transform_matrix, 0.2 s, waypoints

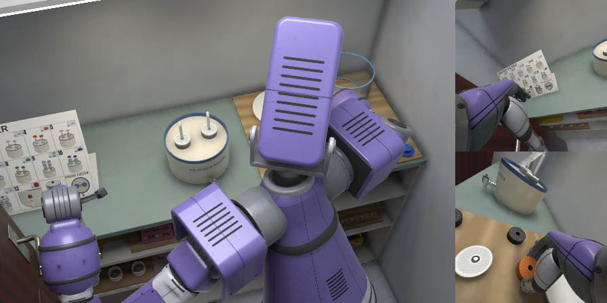R 445 -390 28, 0 0 -100, 78 63 0, 43, tips 15 18 124, 24 76 125, 6 77 125, -10 40 62. L 392 376 312, 0 0 -100, -100 0 0, 96, tips 15 12 123, 21 -106 124, 4 -106 125, -13 -107 122. Base. Camera -337 417 1307, 51 -36 -78, -61 -80 -3
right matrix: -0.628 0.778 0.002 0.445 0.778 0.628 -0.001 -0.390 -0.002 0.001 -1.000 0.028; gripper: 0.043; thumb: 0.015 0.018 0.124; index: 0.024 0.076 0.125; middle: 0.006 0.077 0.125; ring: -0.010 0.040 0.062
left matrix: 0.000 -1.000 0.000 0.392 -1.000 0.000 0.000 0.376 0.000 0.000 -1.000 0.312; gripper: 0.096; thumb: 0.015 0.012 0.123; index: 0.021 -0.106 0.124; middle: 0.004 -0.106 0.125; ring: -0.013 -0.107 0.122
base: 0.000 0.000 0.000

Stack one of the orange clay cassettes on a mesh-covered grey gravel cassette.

right matrix: -0.628 0.778 0.003 0.443 0.778 0.628 -0.001 -0.383 -0.003 0.002 -1.000 0.052; gripper: 0.029; thumb: 0.016 0.035 0.121; index: 0.023 0.066 0.123; middle: 0.006 0.067 0.123; ring: -0.010 0.040 0.060
left matrix: 0.000 -1.000 -0.001 0.392 -1.000 0.000 0.000 0.376 0.000 0.001 -1.000 0.312
